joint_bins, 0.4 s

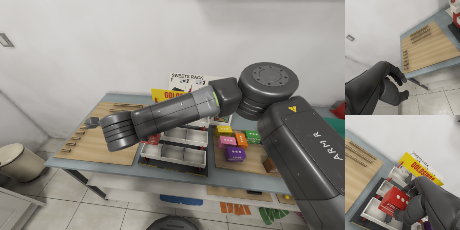R joints 104 -8 -97 104 58 -102 117, 386 130 235, 19 -3 -98, 97 -12 19, 28, tips 15 16 124, 15 74 125, 6 45 63, -10 43 56, -22 42 51. L joints 108 136 -71 139 93 -84 19, 167 481 291, 0 0 -100, -96 -29 0, 18, tips 13 -29 124, 21 -62 125, 4 -62 125, -10 -40 66, -22 -39 60. Torso joints 314. Base. Camera 85 12 611, 73 7 -68, 9 -100 0

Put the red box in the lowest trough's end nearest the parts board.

85 129 127 117 85 122 112 34 128 128 128 128 128 128 128 128 128 128 128 128 128 128 128 128 128 129 128 129 128 128 49 128 128 128 128 128 128 128 128 128 128 128 128 128 128 128 127 128 128 128
